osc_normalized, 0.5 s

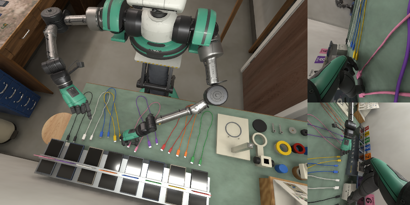R 476 -278 236, 34 -16 -93, 43 90 0, 72, tips 15 -12 123, 15 105 124, 6 44 74, -10 40 66, -22 38 60. L 549 -65 1, 57 -4 -82, 3 100 -3, 14, tips 17 -27 107, 17 -68 108, 6 -43 75, -10 -40 66, -21 -39 60. Base. Camera 671 110 909, -41 -9 -91, -20 98 0

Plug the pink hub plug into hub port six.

[0.000, 0.000, 0.000, 0.000, 0.000, 0.000, -0.50, 0.000, 0.000, 0.000, 0.000, 0.000, 0.000, 0.000, 0.000, 0.000, 0.000, 0.000, 0.000, 0.000, 0.000, 0.000, 0.001, -0.001, -0.025, 0.000, 0.000, 0.000, 0.68, 0.022, 0.004, 0.008, 0.000, 0.000, 0.000, 0.000, 0.000, 0.000, 0.000, 0.000, 0.000, 0.000, 0.000, 0.000, 0.000, 0.000, 0.000]
